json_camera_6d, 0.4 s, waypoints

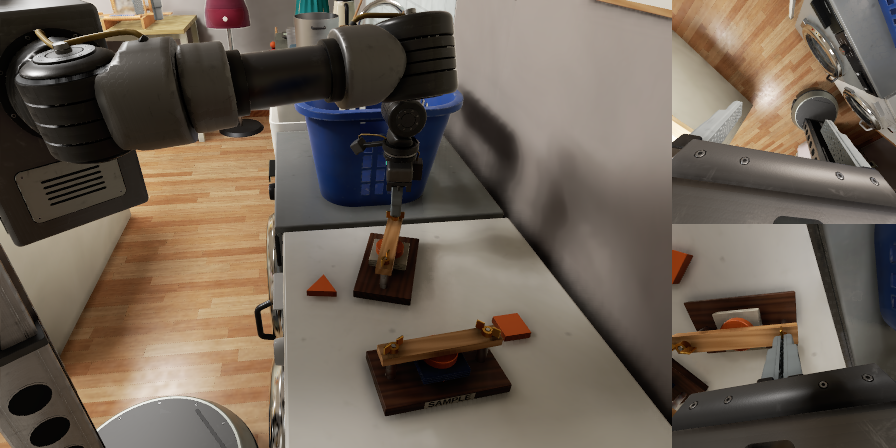R 125 -31 943, 1 83 56, 10 -56 83, 2. L -485 -548 1162, 1 83 55, 67 41 -62, 110. Base. Camera 1450, -1 -83 -55
{"right": {"position": [0.125, -0.031, 0.943], "rotation": [-0.995, -0.048, 0.084, 0.097, -0.555, 0.826], "gripper": 0.002}, "left": {"position": [-0.485, -0.548, 1.162], "rotation": [0.742, -0.375, 0.556, 0.671, 0.407, -0.621], "gripper": 0.110}, "base": [0.000, 0.000, 0.000]}

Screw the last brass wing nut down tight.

{"right": {"position": [0.125, -0.031, 0.943], "rotation": [-0.439, -0.495, 0.750, 0.898, -0.252, 0.360], "gripper": 0.000}, "left": {"position": [-0.485, -0.548, 1.162], "rotation": [0.742, -0.376, 0.556, 0.671, 0.407, -0.620], "gripper": 0.110}, "base": [0.000, 0.000, 0.000]}
